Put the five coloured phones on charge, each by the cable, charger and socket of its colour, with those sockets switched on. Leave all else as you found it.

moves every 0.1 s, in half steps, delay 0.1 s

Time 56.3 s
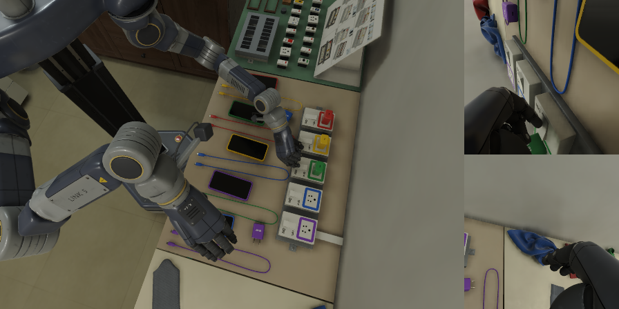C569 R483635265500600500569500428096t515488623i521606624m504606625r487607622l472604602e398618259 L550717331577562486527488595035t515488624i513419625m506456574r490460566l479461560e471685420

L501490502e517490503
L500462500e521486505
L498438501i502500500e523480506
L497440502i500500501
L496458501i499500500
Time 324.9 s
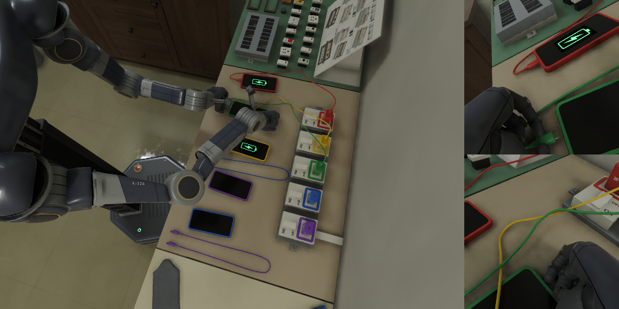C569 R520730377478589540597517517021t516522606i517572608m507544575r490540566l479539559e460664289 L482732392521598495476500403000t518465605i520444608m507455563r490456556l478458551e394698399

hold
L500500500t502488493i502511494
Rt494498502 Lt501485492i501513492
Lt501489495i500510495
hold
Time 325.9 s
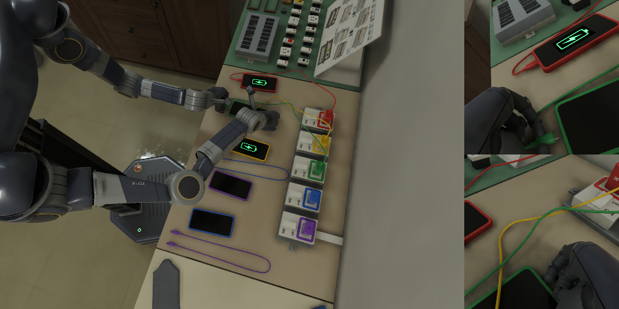C569 R520730377478589540597517517021t516522606i517572608m507544575r490540566l479539559e460664289 L482732392521598494475500403001t518465606i520444608m507455563r490456556l478458551e394698399

hold
Rt495499502 L502500499
L504500499499500503500
hold
L503500498
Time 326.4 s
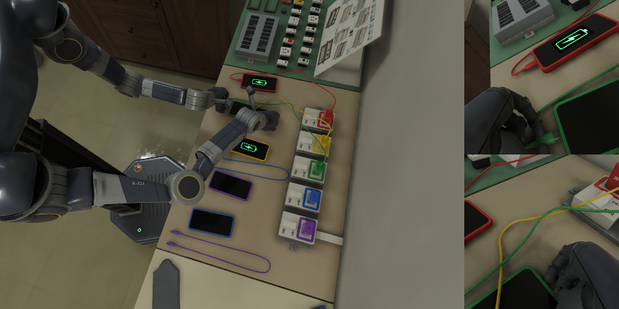C569 R520730377478589540597517517021t516522605i517572608m507544575r490540566l479539559e460664289 L483732392520598494475499403001t518465606i520444608m507455563r490456556l478458551e395698399

L503500498
R493520493 L505500497
L507500495t502486493i501512493
R494522495 L508500497t502484491i502515491
Ri500499500 L507500495t503482489i502517489
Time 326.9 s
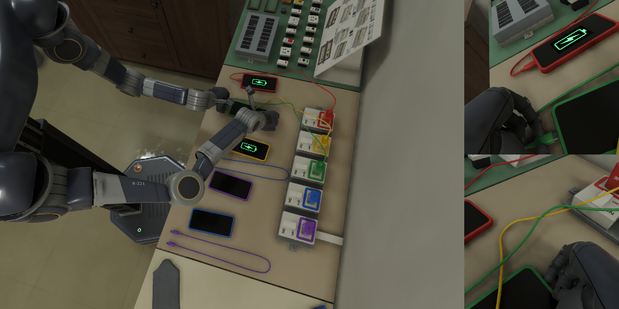C569 R520730377478589540597517517020t516523605i517573608m507544575r490540566l479539559e460664289 L483732392520598494475499403000t517465606i520444608m507455563r490456556l478458551e396697400

Rt495498503 Lt504480487i504518487
R494520495 Lt505478486i505520486
Rt495497503 Lt505477485i505521485
hold
hold
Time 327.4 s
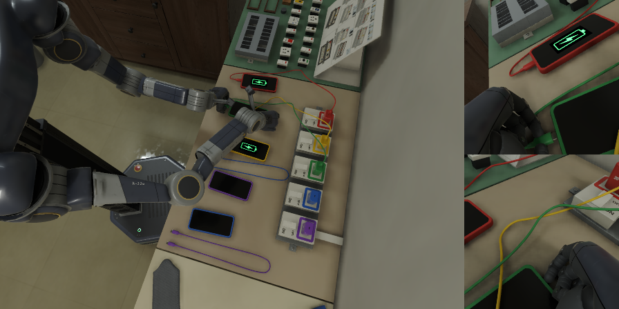C569 R520730377478589540597517517020t516523605i517573608m507544575r490540566l479539559e460664289 L483732392520598494476499403000t516464605i519444607m507455563r490456556l478458551e396697400

L505500497494498499500
L505500497489496498500
Ri500498499 L505500497496500501500
R492520496 L505500497504504502500e514496513
L508498497507506503500e515496511
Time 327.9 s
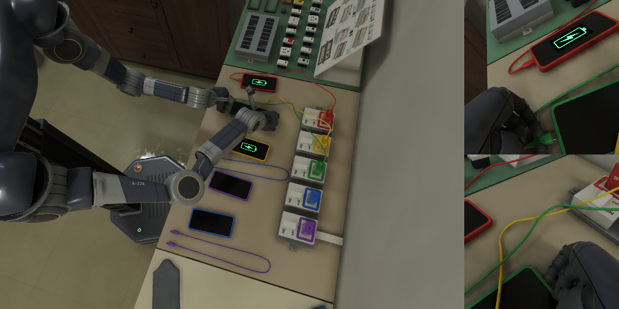C569 R520730377478589540597517516020t516523605i517573608m507544575r490540566l479539559e460664289 L484732392519598491476496403000t516464605i519444607m507455563r490456556l478458551e396697400

Rt495496503 L506498498507506503500e512496506
L505500497503502501500
Rt499500501i501497499m500500499 L505500497496498498500
Rt500504500i501494498m500500497r500500498l500500498
Rt501508499i502490497r500500497 L505500497497500499500
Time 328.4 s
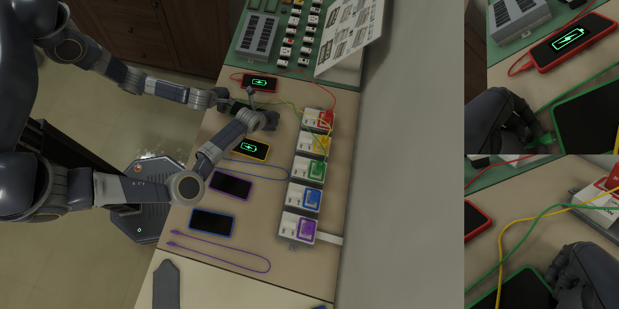C569 R520730376478589540597517516020t517523605i517573607m507544574r490540566l479539559e460664289 L484732392519598492475497403000t516464605i519444607m507455563r490456556l478458551e398697401

Rm500500497l501500497
R492518498m500500497r500500497
Rt498502501i501493498m500500497r500500497l501500498
Rt498500502i500495499m500500497l500500498
Rt498497503i500497500m500500497r500500497l500500498
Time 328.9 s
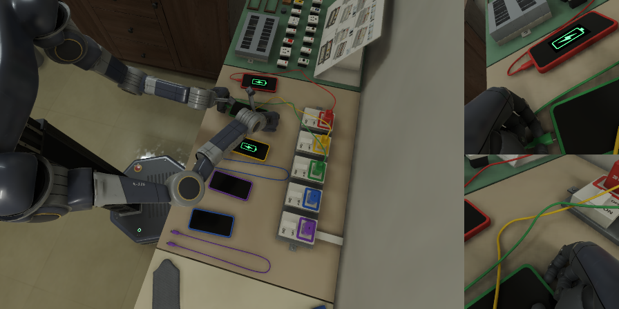C569 R520730376478589540597517516015t519527603i517571607m507544569r490540561l479539556e460664289 L484732392518598492476496403000t516464605i519444607m507455563r490456556l478458551e398697401

Ri500498500m500500497l500500498 L505500497499500498500
Rt497496503i500499500r500501499l500501499 L505500497499498498500
Rm500501500 L505500494498498497500
Rt497495503m500500502r500501502l500500501 L505500494495496496500
Rm500500503l500500502 L507500495499498498500
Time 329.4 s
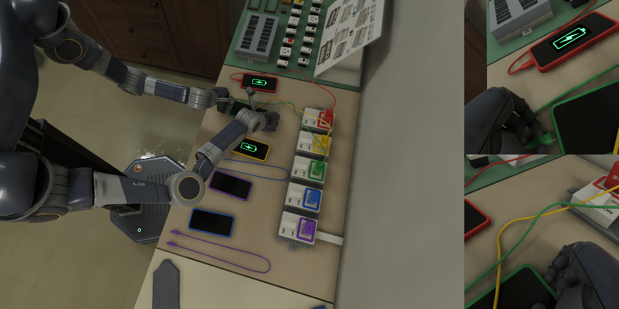C569 R520730376478589540597517516015t519527603i517572607m507544566r490541559l479540554e460664289 L484732392520598491477495403000t516464605i519444607m507455563r490456556l478458551e397697401

Ri500499500m500499503r500500503l500499502 L508500494503502501500
R488516501m500500503l500500502 L508498494505504504500
Rt498496503i500499500r500500502 L507498495505506504500
Rt498498503i500497500 L507498495500502500500
Rm500500499r500500499l501500499 L507500495498498497500
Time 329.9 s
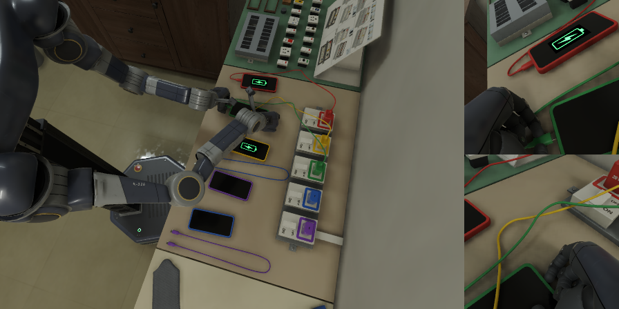C569 R520730376478589540597517516017t519526603i517573607m507544571r490541563l478540556e460664289 L484732391518598493476497403000t515464605i519444607m507455563r490456556l478458551e399697401

Rt498499502i500496499m500500497r500500497l501500498 L507500495498500497500
Rt498498502
Rt498497503i500497500r499501498
Ri500498500
Rt498496503m500500501r500500501l500500501
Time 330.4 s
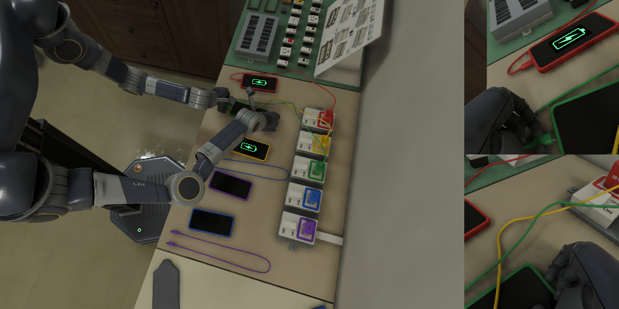C569 R520730376478589540597516516017t519526603i517573607m507544568r490541560l479540555e460664289 L484732391519598491477496403000t515464605i519444607m507455563r490456556l478458551e398697401

hold
Rm500500502r500500502l500500502
Rr500500502
Rt498498503i500496500r499500500 L507500495499500498500
Rt498499502i501496499m500500498r500500498l500500498 L507500495495500496500
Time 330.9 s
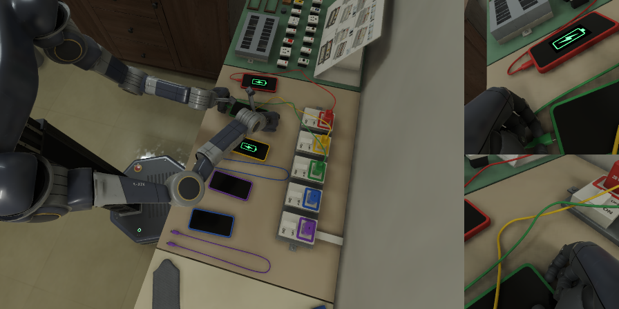C569 R520730376478589540597516516017t519526603i517573607m507544570r490541562l479540557e460664289 L484732391520598491478496403000t515464605i519444607m507455563r490456556l478458551e398697401

Rm500500497 L507500495494500495500
Rr500500497 L508500494499500498500
Rt498497503i500497500m500500498r500501498l501501498 L508500494504502502500
Rr500501499l501500499 L508498494505506504500
R487516502m500500501r500500501l501500501 L508498494505506504500
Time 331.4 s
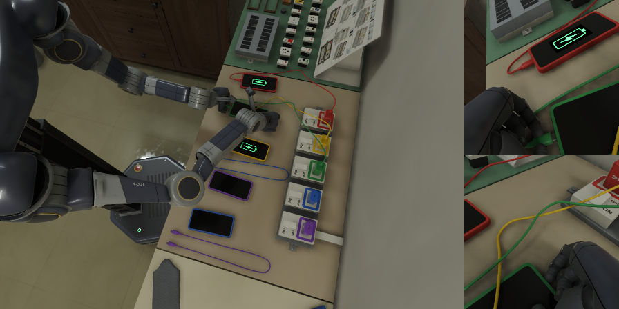C569 R520730376478589540597516516017t519526603i517573607m507544566r490542559l479541553e460664289 L485732391519598491477495403000t515464605i519444607m507455563r490456556l478458551e398697401

Ri500498500m500500502 L507500495502502499500
Rt498496503r500500502 L507500495497500495500
Rm500500502l500500501
Rt498496503i500497500r500500501
Rt498498502i501495499m499500500
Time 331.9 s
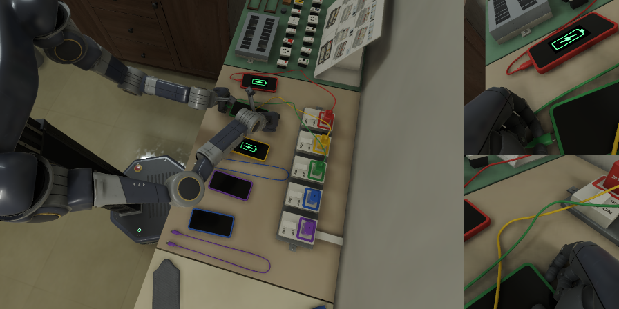C569 R520730376478589540597516516017t519526603i516574607m507544569r490541561l479540555e460664288 L485732391520597490477495403000t515464605i519444607m507455563r490456556l478458551e398697401

Rt498500502i501493499m500500497r500500498l500500498 Lt507477484
Rt498501502
Rm500500497r500500497
Rm500500497r500501497l500501498 L507500495499500498500
L505500494496498498500
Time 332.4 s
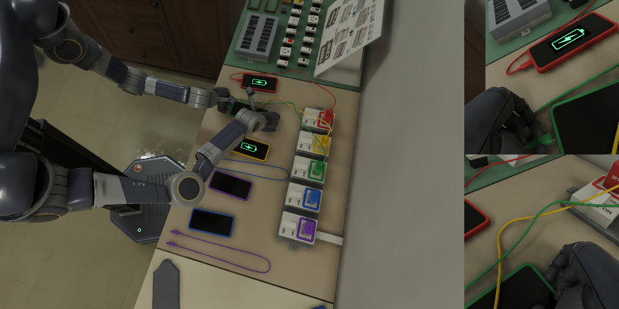C569 R520730376479589540597516516018t519526604i516574607m506544566r490541559l478540553e460664288 L485732391520597490477495403000t515464605i519444607m507455563r490456556l478458551e398697401

Rt498500502m500501498l500501498 L507500493492496496500
Ri501494499r499501499 L508500494498500497500
Rm500501499 L508500494504504499500
L508500494508506502500
L508498494508506502500
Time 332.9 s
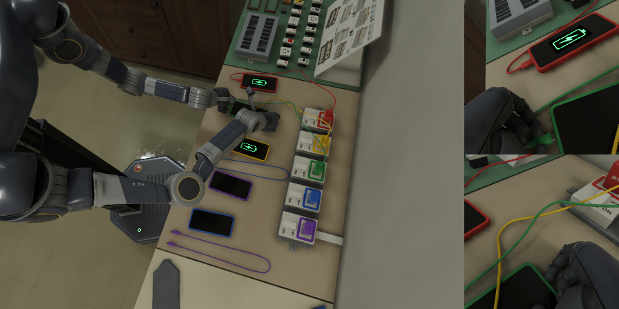C569 R520730376479589540597516516018t519526604i516574607m506545563r490543556l478541551e460664288 L485732391521597490478495403000t515464605i519444607m507455563r490456556l478458551e397697400

L507500495500502500500
R485518503 L507500495493498497500
hold
hold
hold
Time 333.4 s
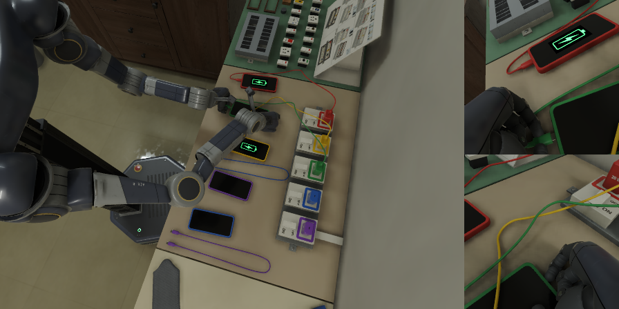C569 R520730376479589540597516516018t519526604i516574607m506545563r490543556l478541551e460664288 L485732391521597490478495403000t515464605i519444607m507455563r490456556l478458551e397697400

L508500494499500496500
L507502493499498491500
L507500493503500493500
Rt498500502i501493499r500500499 L510500493510504498500
L510500493512506499500
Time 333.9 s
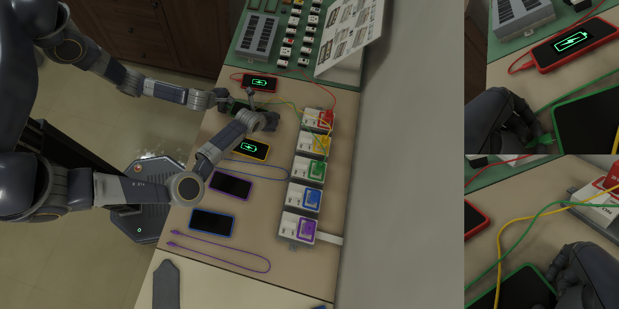C569 R520730376479589540597516516018t519526604i516574607m506545563r490543556l478541551e460664288 L485732391525597492479497402000t515464605i519444607m507455563r490456556l478458551e396698399

L508498494510506500500
L508500494502502499500
L508500494495498496500
hold
hold
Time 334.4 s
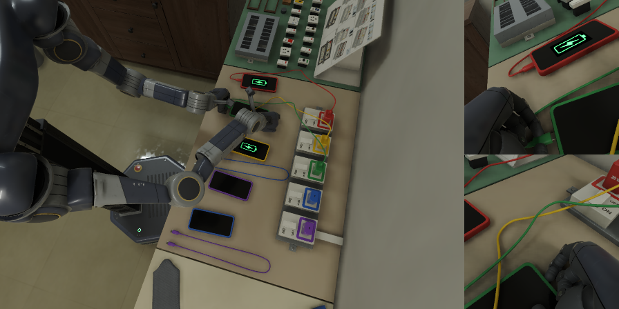C569 R520730376479589540597516516018t519526604i516574607m506545563r490543556l478541551e460664288 L485732391525597495479500402000t515464605i519444607m507455563r490456556l478458551e396698399

hold
L508500494490500500500
L508500494484498499500
R483518504 L508500494488502501500
L510500493497506502500
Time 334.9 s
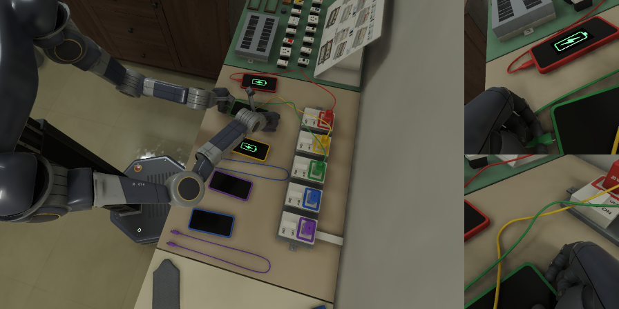C569 R520730376479589540597516516018t519527604i516574607m506545563r490543556l478541551e460664288 L485731391525596488480493402000t515464605i519444607m507455563r490456556l478458551e396698399

L510500493504506502500
L508500494507506503500
Ri501492498 L508500494500504500500
L508502494495500496500
L508502494495498496500
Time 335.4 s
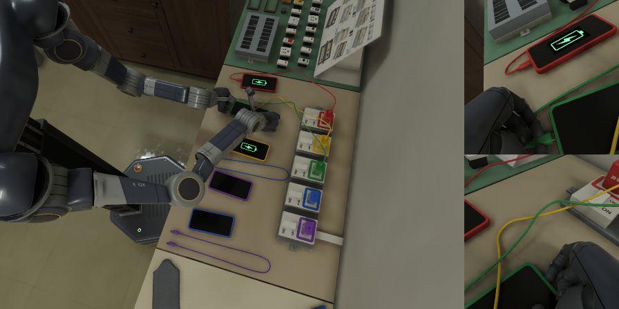C569 R520730376479589540597516516018t519527604i516574607m506545563r490543556l478541551e460664288 L485732391523597489477494403000t516464605i519444607m507455563r490456556l478458551e397697400

Rt498501501 L508502494497500499500
Ri501491498
hold
hold
Lt504487493i502511494
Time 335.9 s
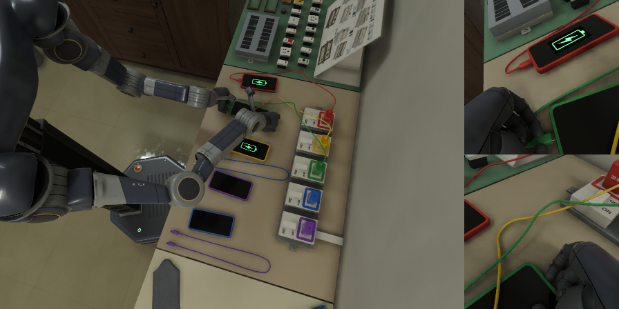C569 R520730376479589540597516516018t519527603i516575607m506545563r490543556l478541551e460664288 L485732391523596488478493403000t515464605i519444607m507455563r490456556l478458551e396698399

R485518503 L507502495t499500500i500501500
Lt500502500i500499500
Lt500503500i500498500
Lt501504501i500497500
Lt501504500i499495500m500501503r500501502l500501501
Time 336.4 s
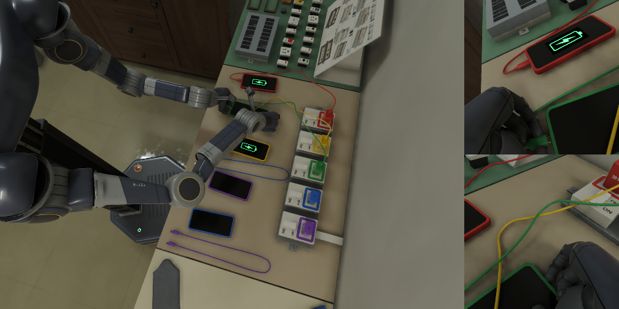C569 R520730376478589540597516516018t518526603i516574607m506545563r490543556l478541551e460664288 L486732391524596487478493403003t515467606i519442607m507455563r490456556l478458551e397697400

Rt499501502 Lt502504500i499494501m500501507r500502506l501503503
Ri501494499 Lt502501500i499494501m500502507r500501504l501502505
R492516498t498499502i500496499 Li499495502m500500506r500502506
Rt498498503i500497500m500500501r500500501l501500501 L497500502m500500505r500501504l500500502e500498507
R493516497498500501500i500498500m500499503r500499502l501499502 Lr500501504l500499503
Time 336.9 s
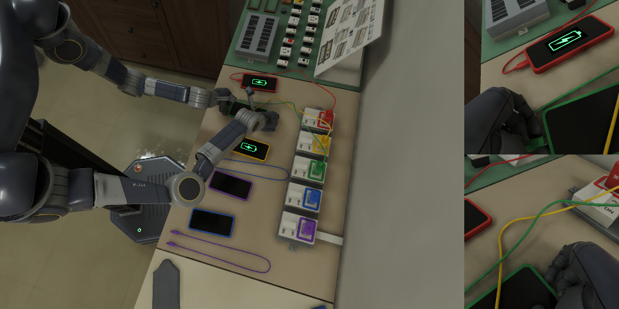C569 R520730376478589540597516516018t519526603i517572607m506545563r490543556l478541551e460664288 L486731390524596487478493403008t517470606i518437607m507457571r490459562l479461556e397697400

R495516496t498497503m500499504r500499503l501499503 L495502503
Ri500499500m500499504r500499504 Lr500500502l500500503
R495516496m500500504l500499503 L497502502
R495516496m500500503r500499503 Li499498502
Rm500500503l500499502 Li499499502m499500501
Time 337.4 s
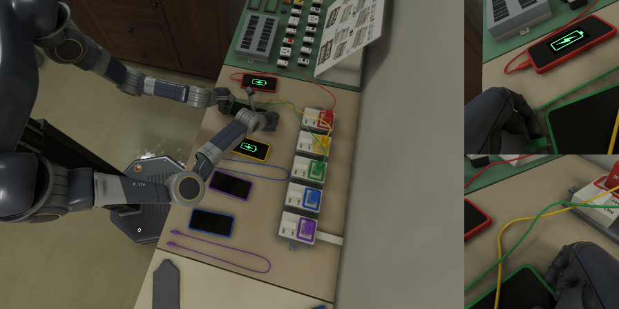C569 R520730376478589540597517516018t519525603i517571607m506544569r490541561l478540555e460664289 L486731391524596487478493403008t517470606i518436607m507457573r490459566l478461559e396697400

Rr500500502l501500502
Rr500500502
Rm500500501 Li500499501
hold
Rm500500501
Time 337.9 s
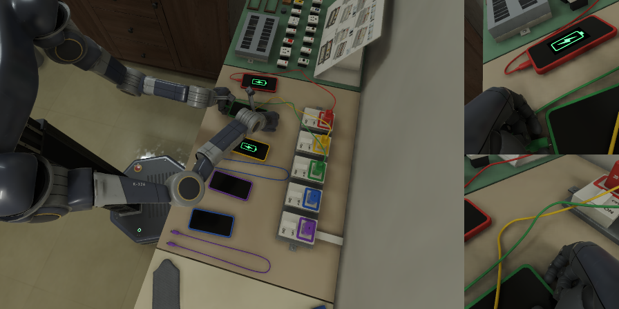C569 R520730376478589540597517516018t519525604i517571607m506544571r490541563l479540557e460664289 L486731391524596487478493403008t517470606i518436608m506457574r490459566l478461559e396697400

Rl500500501 L497504499499502496500
L496504501500508490500i499500501
L493506500501514484500
L490508500501516477500
L492506498500516478500t501495500i501505500
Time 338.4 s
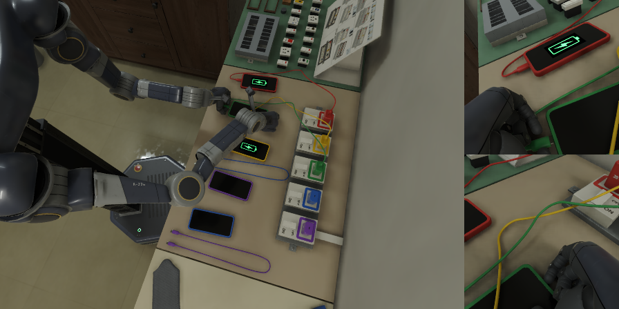C569 R520730376478589540597517516018t519524604i517571607m506544572r490541564l479540558e460664289 L485731391532594486470496405008t517470606i518437608m506457574r490459566l478461559e389699397

Rr500500501 L493506497500514483500
R495516496 L496506498499508488500i501505500
L497504499t500503500i500505500
Lt500499499i501504498l501500500
Lt501488493i502513492m501500497r500500498l501500498
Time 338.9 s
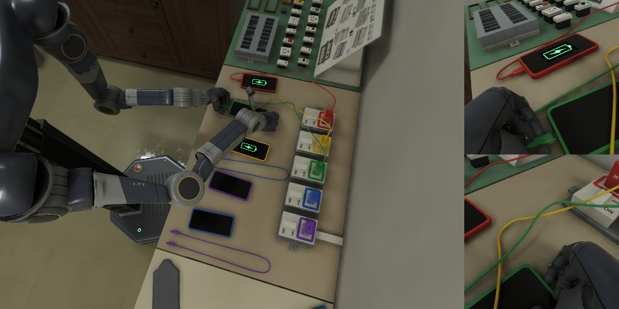C569 R520730376478589540597517516018t519524604i517571607m506544572r490541565l479540558e460664289 L484731391541590483462500407003t518467606i519442608m506457574r490459566l478461559e376701384

Lt502479487i504519486r500500497
Lt503477486i505521485m500500497l501500497
Lm500500497r500500497
Lm500500497r500500497l501500498
Lt503477485i505522484m500500497l500500498
